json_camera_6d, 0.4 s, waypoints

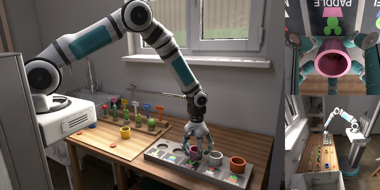R 241 250 956, 7 95 31, 0 -31 95, 65, tips 0 -41 147, 39 -12 147, 24 33 147, -24 33 146, -38 -12 146. Base. Camera 1383, -7 -95 -31
{"arm": {"position": [0.241, 0.250, 0.956], "rotation": [-0.998, 0.062, 0.022, 0.002, -0.308, 0.951], "gripper": 0.065, "thumb": [0.000, -0.041, 0.147], "index": [0.039, -0.012, 0.147], "middle": [0.024, 0.033, 0.147], "ring": [-0.024, 0.033, 0.146], "little": [-0.038, -0.012, 0.146]}, "base": [0.000, 0.000, 0.000]}

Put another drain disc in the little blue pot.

{"arm": {"position": [0.231, 0.206, 0.946], "rotation": [-0.998, 0.063, 0.022, 0.002, -0.307, 0.952], "gripper": 0.056, "thumb": [0.000, -0.036, 0.147], "index": [0.034, -0.011, 0.147], "middle": [0.022, 0.029, 0.146], "ring": [-0.022, 0.030, 0.146], "little": [-0.033, -0.011, 0.146]}, "base": [0.000, 0.000, 0.000]}
